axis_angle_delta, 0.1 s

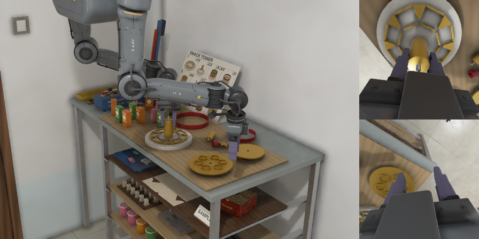R 333 -397 158, 0 0 -100, -74 -67 0, 57. L 370 85 97, 0 0 -100, 84 -54 0, 39. Base. Camera -731 -1584 935, 53 76 -38, 82 -57 1

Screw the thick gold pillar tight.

right position: -0.1 0.0 0.0
left position: -0.2 -0.1 0.0; rotation: 0.00 0.00 -1.00 28.0; gripper: 3.3
base: 0.0 0.0 0.0
